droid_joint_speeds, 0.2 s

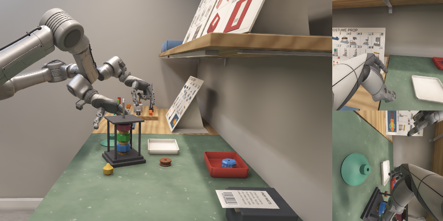R joints 131 17 -113 88 -93 88 -113, 577 3 90, 6 -73 -68, 100 8 1, 104, tips 8 -18 128, 25 121 130, 7 121 131, -11 121 127. L joints 88 65 -73 103 74 -50 84, 755 151 161, 7 -53 -84, -99 -12 0, 40, tips 12 -12 134, 16 -89 135, 7 -47 80, -11 -43 71. Torso joints 520. Base. Camera 353 -1077 360, 38 91 -18, 93 -38 3

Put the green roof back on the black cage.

[-0.09, 0.30, 0.19, 0.15, 0.01, -0.32, 0.30, 0.00, 0.000, 0.000, 0.000, 0.000, 0.000, 0.000, 0.000, 0.000, 0.000, 0.000, 0.000, 0.000, 0.00, 0.00, 0.00, 0.00, 0.00, 0.00, 0.00, 0.62, 0.000, 0.000, 0.000, 0.000, 0.000, 0.000, 0.000, 0.000, 0.000, 0.000, 0.000, 0.000, 0.000, 0.000, 0.000, 0.00]
